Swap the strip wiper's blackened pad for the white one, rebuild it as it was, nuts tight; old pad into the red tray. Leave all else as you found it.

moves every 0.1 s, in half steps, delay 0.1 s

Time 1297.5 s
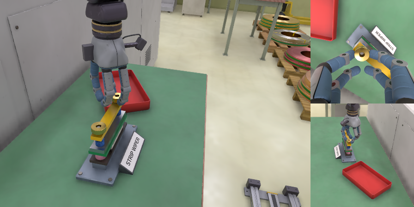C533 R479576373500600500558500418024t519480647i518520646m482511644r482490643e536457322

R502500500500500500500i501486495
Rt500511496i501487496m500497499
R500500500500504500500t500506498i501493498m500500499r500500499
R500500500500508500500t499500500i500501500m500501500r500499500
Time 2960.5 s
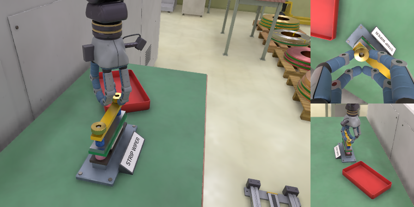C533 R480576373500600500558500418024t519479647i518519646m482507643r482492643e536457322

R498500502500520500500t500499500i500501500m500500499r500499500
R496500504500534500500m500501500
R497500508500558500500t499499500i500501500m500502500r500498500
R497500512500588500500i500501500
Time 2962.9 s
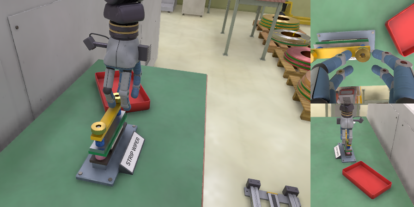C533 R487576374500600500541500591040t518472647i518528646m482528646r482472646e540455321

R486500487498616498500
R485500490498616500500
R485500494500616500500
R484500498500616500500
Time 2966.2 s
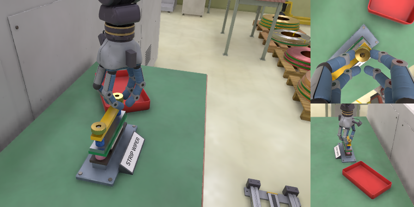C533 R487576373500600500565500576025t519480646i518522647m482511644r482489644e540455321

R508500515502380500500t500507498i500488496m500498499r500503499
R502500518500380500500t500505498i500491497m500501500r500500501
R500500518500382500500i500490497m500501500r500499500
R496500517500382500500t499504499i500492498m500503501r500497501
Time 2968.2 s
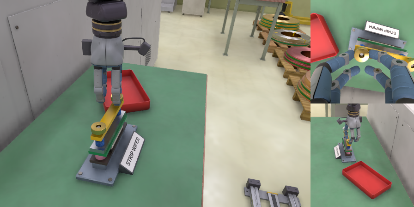C533 R479576375500600500519500402025t519479647i518520646m482512644r482488644e535458323

R505500491500446500500i501489497
R502500496500474500500i501489496m500497499r500502499
Rt499508498i501489497r500502500
Rt499510497i501488496m500497499r500503499
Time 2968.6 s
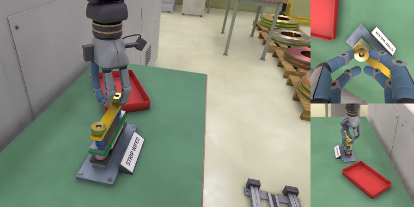C533 R480576373500600500558500418024t519479646i518520646m482509643r482490643e536457322

R500498500500500500500t499511497i501486496m500496499r500504499
R500500500500502500500t500506499i501493498m500498500r500501500
R500500500500508500500t501500500i500499500m500502500r500498500
R498500502500520500500t500499500i500501500
R496500504500534500500t500499499m500503500r500497500
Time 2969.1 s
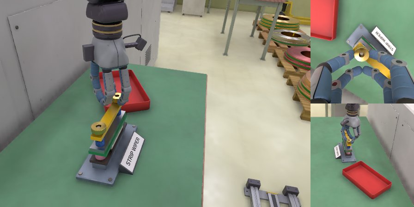C533 R480576373500600500556500417025t519479647i518520647m482507643r482492643e536457322

R497500508500558500500t500499499i500501499m500503500
R497500512498582500500i500501500m500503501r500497501
R500500516498598500500t500495500i500505500m500506501r500494501
R500500516498604500500t500493500i500507500m500513502r500486502
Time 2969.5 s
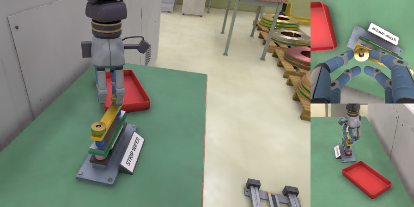C533 R479576375500600500521500402029t519477646i518522646m482511643r482489643e536457323

R502500516500606498500t499495500i500506500m500514502r500486502
R506502515500608498500i500503500m500512502r500489502
R510502513500606500500t499501500m500507502r500493502
R511500511500606500500t500501500
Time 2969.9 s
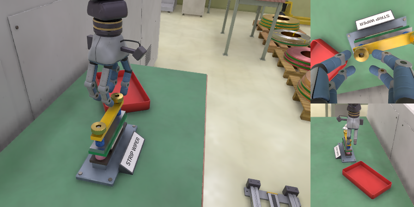C533 R479576378500600500449500414041t518471646i518528646m482524645r482476645e535458325

R513498509498606500500m500502501
R515500506498606500500
R517500504500606500500
R516502502500606500500
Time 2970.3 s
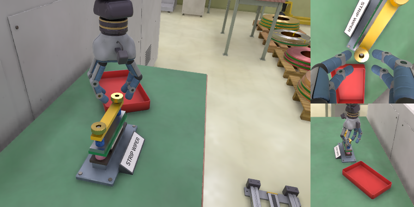C533 R482576380500600500402500480040t518472646i518528647m482528647r482472647e537458326

R516500498500606500500
R516500496498606500500
R513500492498606500500
R513500490498606500500
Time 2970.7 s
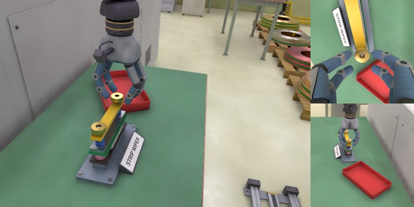C533 R486576380500600500414500551040t518472646i518528647m482528647r482472647e539457325

R509500487500606500500
R508500485500606498500
R505500487498584498500
R503500494500546500500
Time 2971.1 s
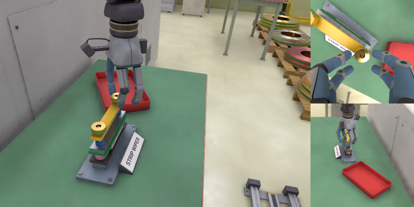C533 R488576377500600500471500596040t518472646i518528647m482528647r482472647e540456323

hold
R500500500
hold
Rt500503500i500497500m500496500r500504500
Rt500506500i500495500m500495500r500505500
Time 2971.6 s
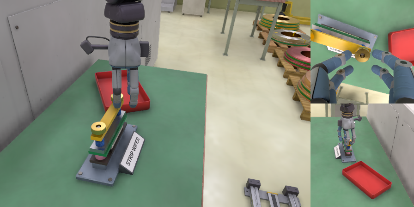C533 R488576377500600501482499598040t518472646i518528647m482528647r482472647e540455323

Rt500509500m500495500r500505500
Rt500504500i500495500m500495500r500505500
Rt500504500i500495500m500495500r500505500
Rt500499500i500495500
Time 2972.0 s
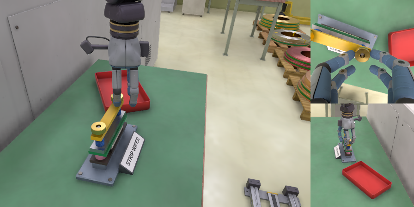C533 R488576377500600501482499598028t518479646i518523647m482522647r482478647e540455323

Rt500504499i500495498m500495498r500505498
Rt500508497i500489496m500490496r500510496
Rt500513496i500484494m500486494r500514494
Rt500511496
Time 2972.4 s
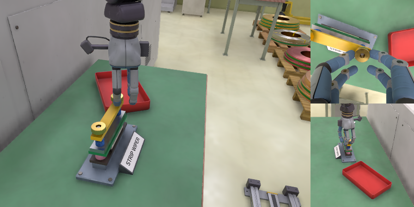C533 R488576377500600501482499598025t518480646i518521646m482514644r482486644e540455323

R500498500500494500500t500512496i500483494m500492497r500508497
R500498502500486500500m500497499r500504499
R498500504500468500500
R497500508500450500500
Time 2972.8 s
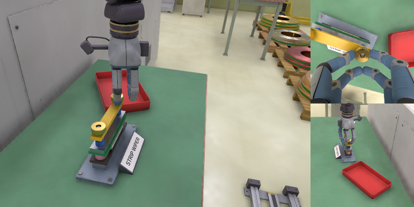C533 R488576377500600500476500597024t519481646i518521646m482507641r482494642e540456323

R495498511500428500500
R493498513500408500500m500498500r500502500
R491500513500394500500i500485495r500501500
R487500510500390500500t499511497m500499500
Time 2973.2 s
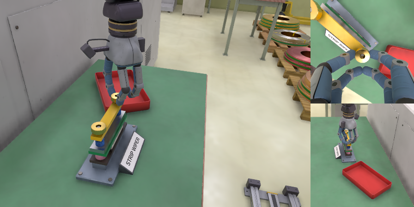C533 R487576379500600500437500577024t519481646i518521646m482507642r482494642e539456324

R485500506502390502500t499510497i500486496r500500499
R485500508502392502500t499509497i500487496m500501500r500499500
R482500502502392500500t499507498i501491498m500504502r500496502
R482500500502390500500i501492498
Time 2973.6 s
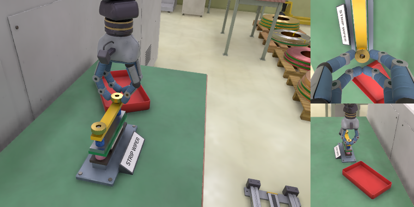C533 R483576380500600500400500503023t519481647i518520646m482508642r482492642e537458325

R484498498502390500500t499507498i501492498r500496502
R485500496500390500500t499507498i501493498m500503501r500497501
R485500492500390500500t499506498i501495498m500503501r500497501
R486500487500392502500t499505499i501495499m500504501r500497501
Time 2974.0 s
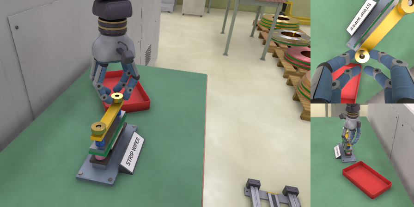C533 R481576379500600500420500441025t519480647i518521647m482511644r482489644e536458325

R490500485502392502500i501495499r500497501
R492500485502392502500t499507498i501494499m500501500r500500499
R498500482500390500500i501493498m500499499r500501499
R500500482500390500500i501493498
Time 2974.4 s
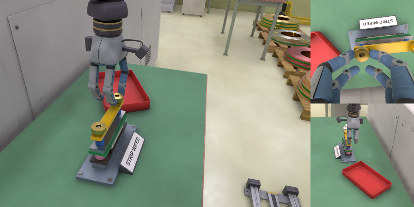C533 R479576376500600500492500400025t519479647i518521647m482514645r482486645e535458324

R500500484500402500500i501494498m500499500
R505500487502420500500t500507497i501493498m500499500r500501500
R503500492500446500500t500508497i501491497m500498500r500502500
R504500496500474500500t500509497i501490497m500497499r500503499
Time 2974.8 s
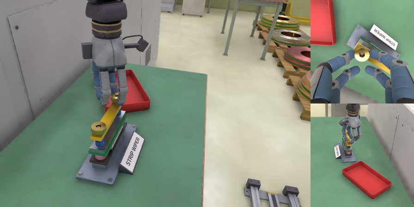C533 R479576374500600500553500415025t519479647i518521647m482513644r482487644e536457322

R500500498t499510496i501489496m500496498r500504498
Ri502489497r500503499
Rt499510497i502490497
R500498500500504500500t500505499i501495499m500500501r500500501
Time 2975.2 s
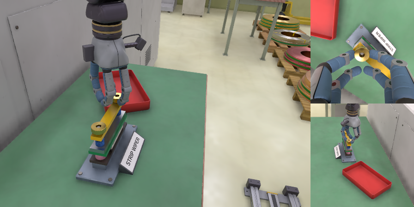C533 R480576373500600500558500419024t519480647i518520646m482509643r482491643e536457322

R500498500500510500500t501500500i500499500m500501501r500499500
R498498502500520500500t500499500i500501500m500502501r500498500
R496500504500534500500m500502500r500498500
R497500508500560500500t500500499i500501499m500503500r500497500
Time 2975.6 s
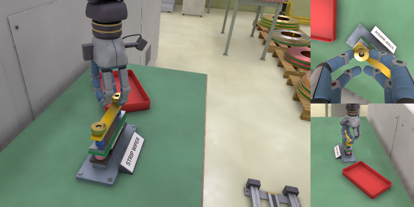C533 R479576374500600500547500412028t519478647i518522647m482511644r482490643e536457322

R497500512500588500500t500499499i500501499
R500500516498608500500t500496500i500505500m500506501r500494501
R500500518498616500500t500492500i500507500m500512502r500487502
R504500518498616500500t500494500m500513503r500487503
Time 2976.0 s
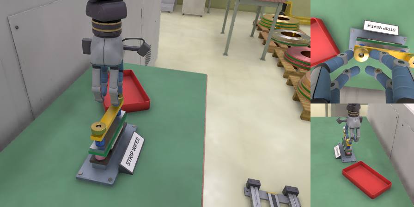C533 R479576376500600500489500401033t519475647i518524646m482514644r482486644e535458324

R508502515500616500500t500498500i500503500m500511502r500489502
R512502515500616500500
R514500513498616500500r500496501
R515500508498616500500
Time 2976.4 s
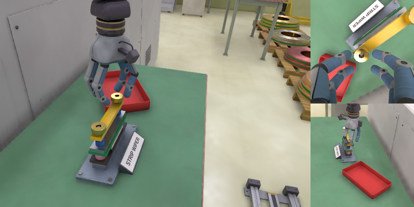C533 R481576380499600500415500448040t519472647i518528646m482527646r482473646e536458326

R517500504498616498500m500501500
R518500502500616498500
R518500500500616500500
R517500494500616500500
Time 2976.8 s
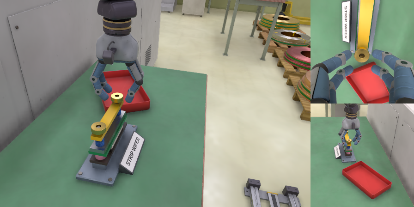C533 R484576380500600500401500516040t519472647i518528646m482527646r482472647e537458326

R515500490498616500500
R513500488498616500500
R509500487500616500500
R506500483500616500500
